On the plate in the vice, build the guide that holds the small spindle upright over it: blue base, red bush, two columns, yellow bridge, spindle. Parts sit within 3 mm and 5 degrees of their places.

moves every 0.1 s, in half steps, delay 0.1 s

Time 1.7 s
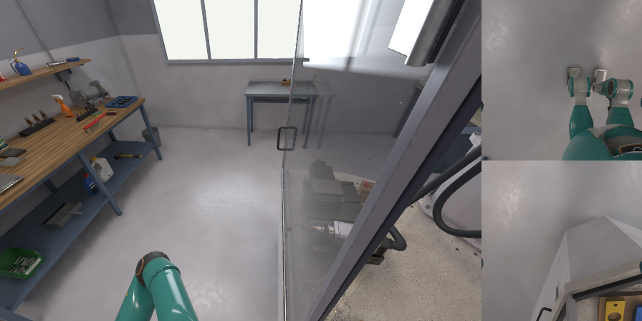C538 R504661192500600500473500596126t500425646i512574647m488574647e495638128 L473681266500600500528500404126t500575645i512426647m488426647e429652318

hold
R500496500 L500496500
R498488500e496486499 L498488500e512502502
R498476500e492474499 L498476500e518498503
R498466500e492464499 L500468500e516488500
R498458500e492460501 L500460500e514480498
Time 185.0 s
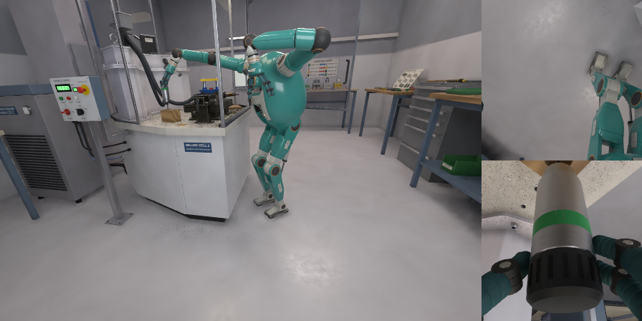C521 R360498640449585490519500402044t500470645i512531647m488530647e443456698 L524517513517599500434511574126t500575645i512426647m488426647e586464495

R528392504e516450499
R548398509e521458517
R563410510e522464528
R575416511e530460534
R581424511
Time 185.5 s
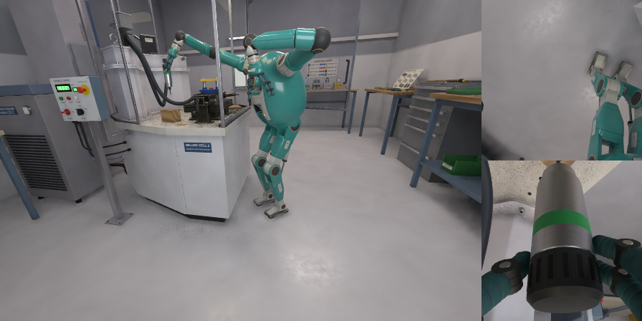C521 R371472642448585490519500402044t500470645i512531647m488530647e447445700 L523517513517599500434511574126t500575645i512426647m488426647e586464494

R585436514
R589432514
R591440514
R595444514
R595448514
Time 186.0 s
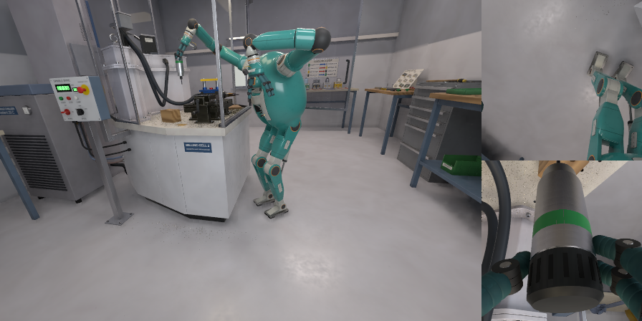C521 R394456646448585490519500402044t500470645i512531647m488530647e455438710 L523518513517599500434511574126t500575645i512426647m488426647e586464495

R597450514e530478528
R599454517e530478526
R603458517e527482522
R603464517e523486518
R601470515e523486516
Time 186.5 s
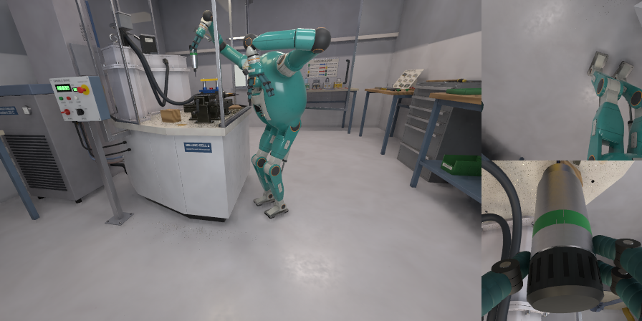C521 R418446650448585489519500402043t500470645i512531647m488530647e462433718 L524518513517599501434511574126t500575645i512426647m488426647e586464494

R601482515e523488518
R595496514502500500500
R565516510
R534530504
R510522501
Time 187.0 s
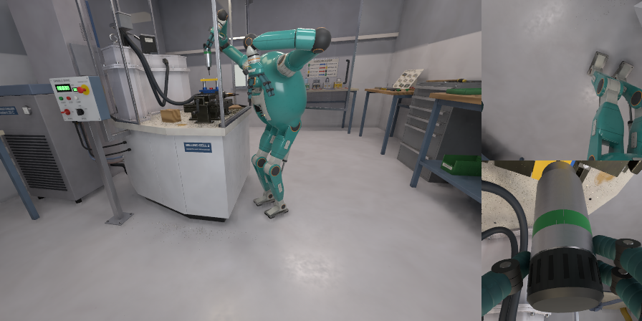C521 R443445654447584490520501402043t500470645i512531647m488530647e468432723 L524518513517599500434511574126t500575645i512426647m488426647e586464495

R502506500
hold
hold
hold
hold
R502508500498500496500
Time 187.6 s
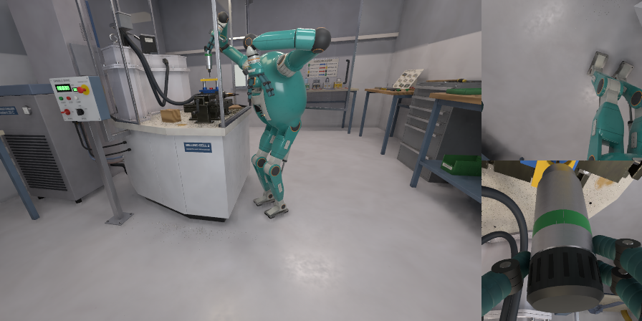C521 R443448654448585490519500402043t500470645i512531647m488530647e468433725 L524518513517599500434511574126t500575645i512426647m488426647e586464495

R502522500
R502538502498500498500
R502544502
R502540500
R502528500
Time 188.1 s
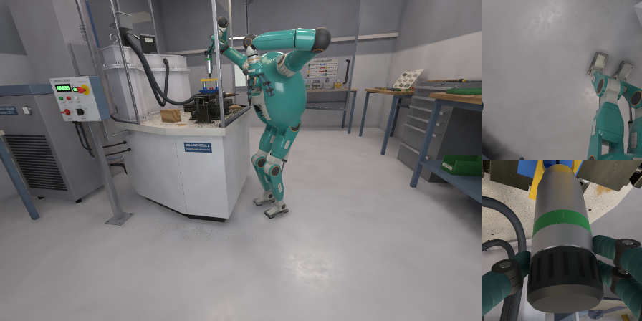C521 R443455654450586489519499402043t500470645i512531647m488530647e468436728 L524518513517599501434511574126t500575645i512426647m488426647e586464495

R502512500
hold
hold
Rt500526491m500479493
hold
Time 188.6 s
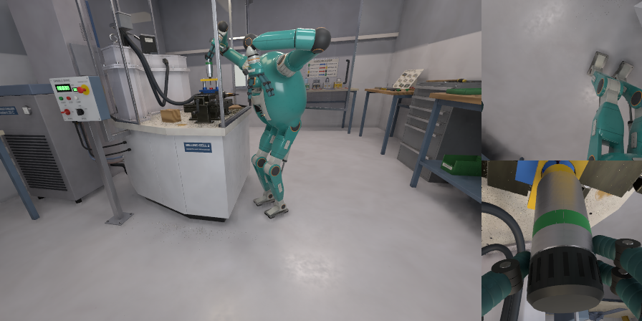C521 R443461654450586489519499402043t500470645i512531647m488530647e468438729 L524518513517599500434511574126t500575645i512426647m488426647e586464495

R504496500
R504500498500500498500
R504504498
R502504500
R502504500
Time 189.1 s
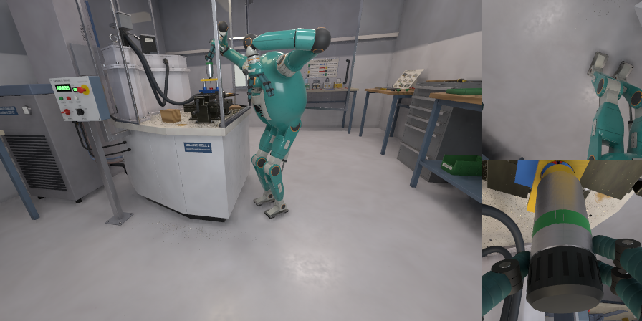C521 R443462654451586489519499402043t500470645i512531647m488529646e468438729 L524518513517599500434511574126t500575645i512426647m488426647e586464495

R504504500
R504504500
R502504500
R502504500
R502504500
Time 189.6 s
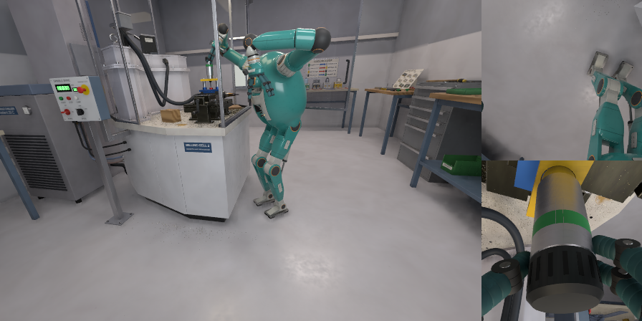C521 R443465654451586489519499402043t500470645i512531647m488529646e468439730 L524518513517599500434511574126t500575645i512426647m488426647e586464495

R502504500
R504504500
R504504500
R502504500
R502504500
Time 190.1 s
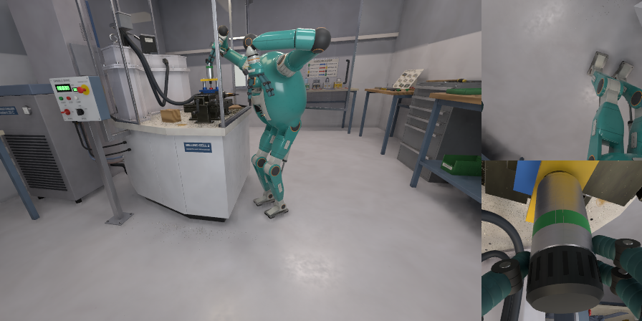C521 R443468654451586489519499402043t500470645i512531647m488529646e468440730 L524518513517599500434511574126t500575645i512426647m488426647e586464495

R502504498
R502504498
R504504500
R504502500
hold
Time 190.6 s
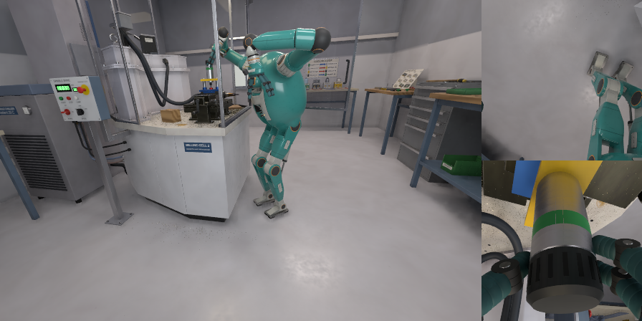C521 R443470654450586489519499402043t500469645i512531647m488529646e468441731 L524518513517599500434511574126t500575645i512426647m488426647e586464495

hold
R502494500500500500500
hold
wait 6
R500500500t500519495i500484496m500486497
Rt500506499i500495499m500496499
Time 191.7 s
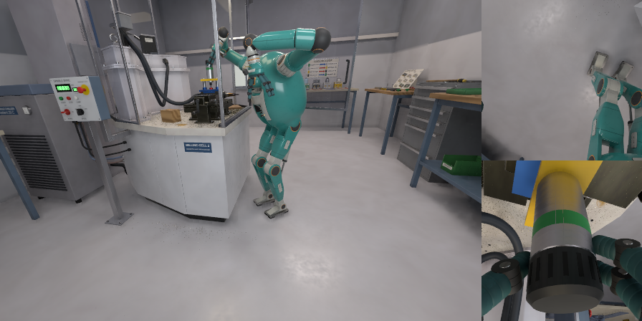C521 R443470654450586489519499402043t500469645i512531647m488529646e468441731 L524518513517599500434511574126t500575645i512426647m488426647e586464495

Rt500499500i500501500m500501500
Rt500498500i500502500m500502500
Rt500497500i500503500m500503500
Rt500497500i500504500m500504500
R502500500t500493500i500506500m500508500
Rt500494500m500506500
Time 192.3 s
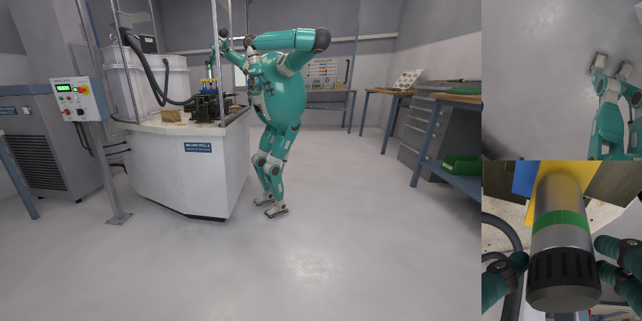C521 R443470654450586489519499402052t500465646i512535647m488534647e468441731 L524518513517599501434511574126t500575645i512426647m488426647e586464494

Rt500496500
hold
R500496500
R500482500502500498500
R502466500
R502444498500500500500
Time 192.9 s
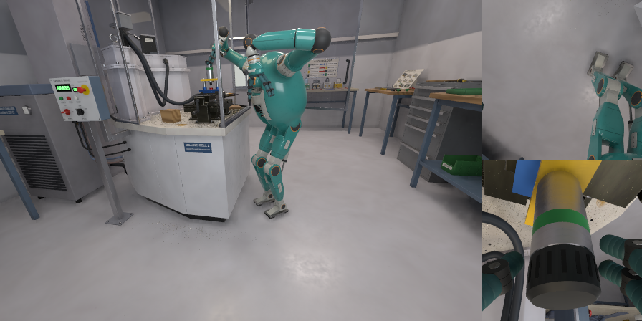C521 R443469654451586490519499402061t500460646i512539647m488539647e468440730 L524518513517599500434511574126t500575645i512426647m488426647e586464494

R500430498
R500436500
R500452500
R500476500
hold
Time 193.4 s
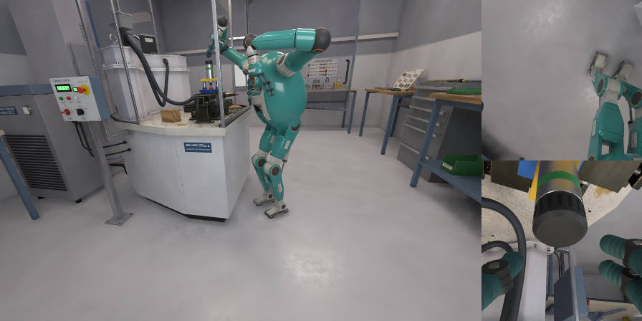C521 R444453654451586490519499402062t500460646i512539647m488539647e467436726 L524518513517599500434511574126t500575645i512426647m488426647e586464495

hold
hold
hold
B499502498
B499505495
B498507493
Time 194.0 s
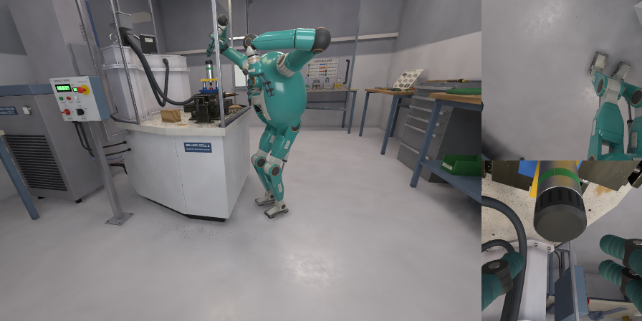C521 R444452654451586490519499402062t500460646i512539647m488539647e467435725 L523518513517599500434511575126t500575645i512426647m488426647e586464494

B497509491
B497511489
B497513487
B496515485
B495516483
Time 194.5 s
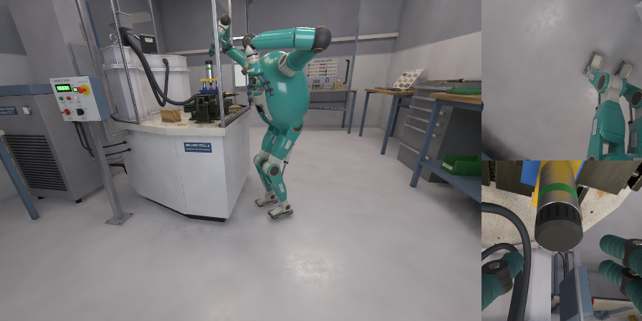C521 R449452654450586492515499401062t500460646i512539647m488539647e474435724 L523518510517599500437511577126t500575645i512426647m488426647e584464489

B494519480
B494521478
B494522477
B494524475
R498500500 B493526473
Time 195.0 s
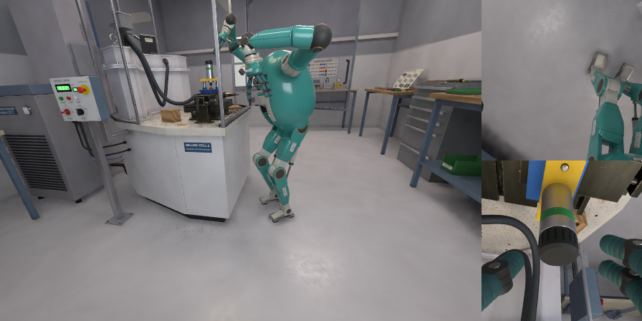C521 R458452653450586496507499400062t500460646i512539647m488539647e489435722 L520518504517599498444511582126t500575645i512426647m488426647e580464479

B492528472
B492530470
B492531468
B491532467
B491533466
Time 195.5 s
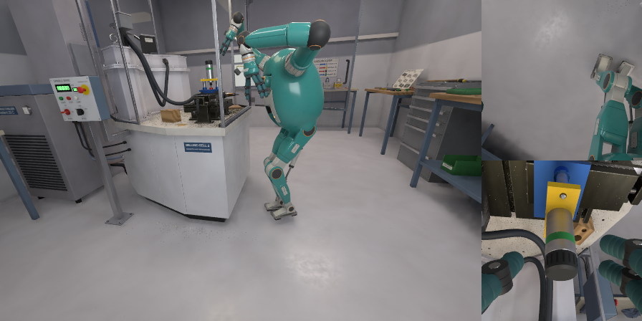C521 R472452651449586502495499400062t500460646i512539647m488539647e509436716 L516518496516599496454511588126t500575645i512426647m488426647e573464465

B491535465
B491536463
B490537462
B490538461
B490538461
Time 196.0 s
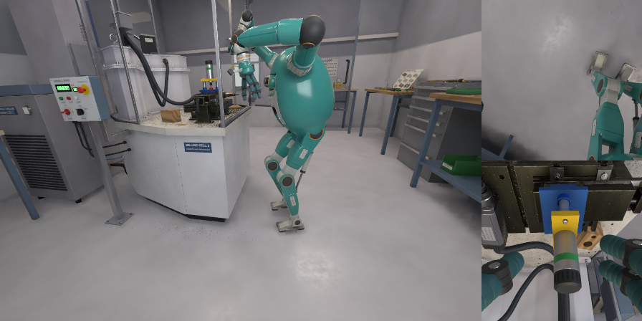C521 R488452647450586509482499402062t500460646i512539647m488539647e533436706 L510518487516599494466511593126t500575645i512426647m488426647e562464448

B490539460
B490540459
B490540459
B489540459
B489541458
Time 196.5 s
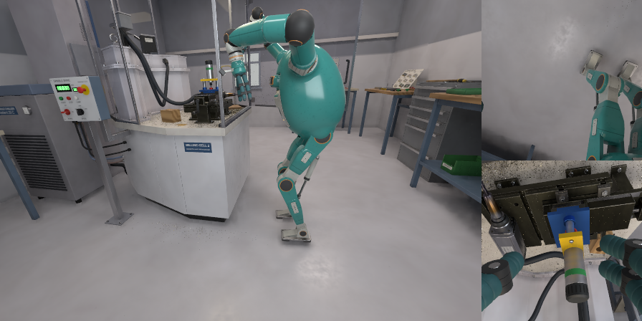C521 R504452640452586516467499406062t500460646i512539647m488539647e558436692 L502518478515599492481511598126t500575645i512426647m488426647e548464432

B490541458
B490541458
B489541459
B489540459
B490540459
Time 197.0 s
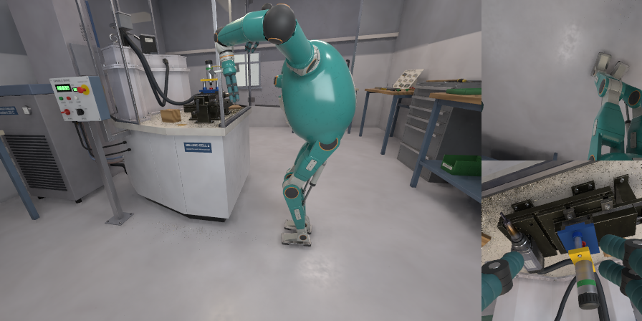C521 R520452629455586524452499412062t500460646i512539647m488539647e582436672 L492518470513599490497511599126t500575645i512426647m488426647e530464417

B490540459
B490539460
B490538461
B490537462
B490536463
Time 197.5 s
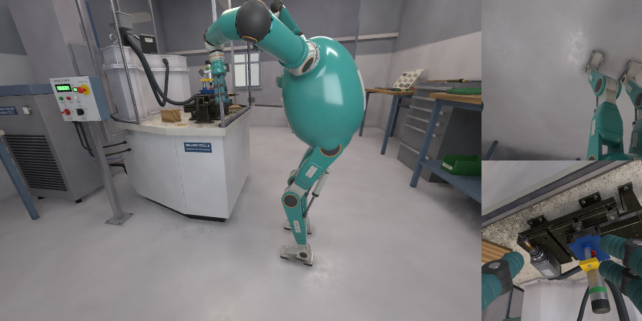C521 R534452617459586530439499421062t500460646i512539647m488539647e601436650 L482518464511599488512511599126t500575645i512426647m488426647e511464406

B491535464
B491534465
B491533466
B492532467
B492530470
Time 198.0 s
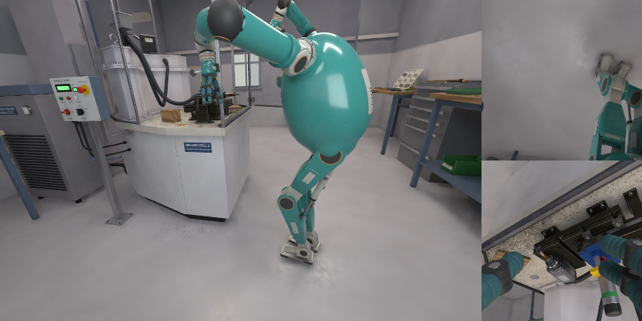C521 R544452605464586535429499430062t500460646i512539647m488539647e616436628 L472518461510599486525511596126t500575645i512426647m488426647e493464399

B492528471
B493526472
B493525474
B493524476
B494522478
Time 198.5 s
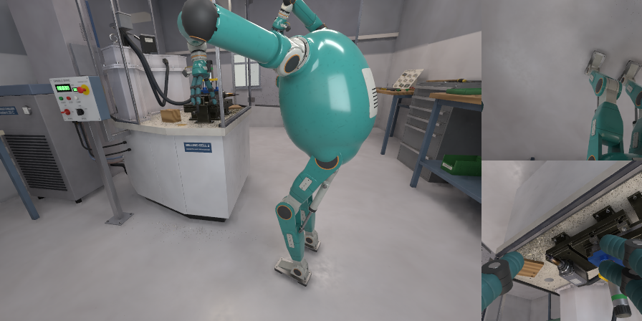C521 R551452595468586539422499437062t500460646i512539647m488539647e625436609 L464518459508599485535511593126t500575645i512426647m488426647e477464395

B495520480
B495518482
B495516483
B496514485
B497512488
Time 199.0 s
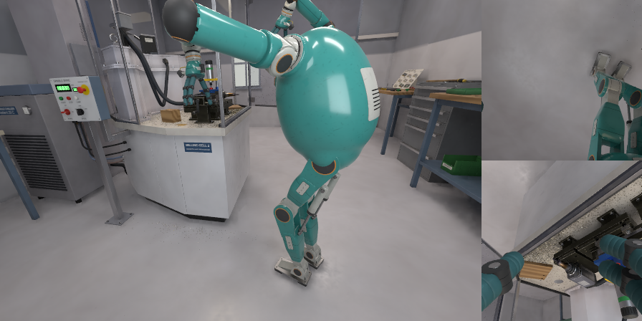C521 R555452587471586541418499443062t500460646i512539647m488539647e630436596 L458518458507599485542511590126t500575645i512426647m488426647e467464393

B497509490
B498507492
B499505494
B499503497
hold
